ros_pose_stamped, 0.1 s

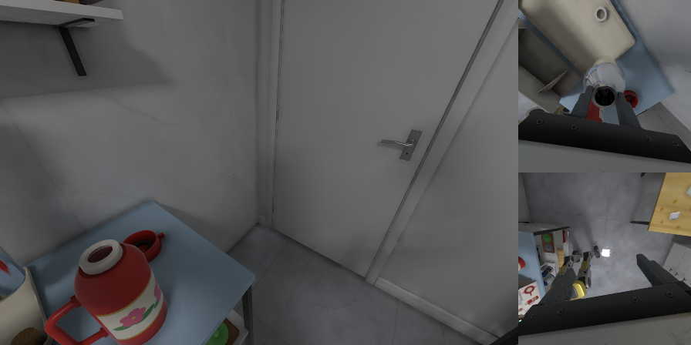R 345 -396 530, 0 0 -100, 0 -100 0, 110. L 192 644 350, 0 0 -100, 96 27 0, 41. Base. Head 16 31. Camera 126 26 564, 82 24 -52, 28 -96 0
right_pose: {position: {x: 0.3449, y: -0.3964, z: 0.5297}, orientation: {x: -1.000, y: 0.000, z: 0.000, w: 0.000}}
right_gripper: {position: 0.1100}
left_pose: {position: {x: 0.1923, y: 0.6441, z: 0.3503}, orientation: {x: -0.606, y: -0.796, z: -0.001, w: 0.001}}
left_gripper: {position: 0.0411}
base: {forward: 0.0000, left: 0.0000, turn_left: 0.000}
head: {pan: 0.284, tilt: 0.542}

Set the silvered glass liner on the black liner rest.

right_pose: {position: {x: 0.3448, y: -0.3969, z: 0.5294}, orientation: {x: -1.000, y: 0.000, z: 0.000, w: 0.001}}
left_pose: {position: {x: 0.2412, y: 0.6207, z: 0.3523}, orientation: {x: -0.606, y: -0.796, z: -0.002, w: -0.001}}
left_gripper: {position: 0.0351}
base: {forward: -0.0003, left: 0.0000, turn_left: 0.000}
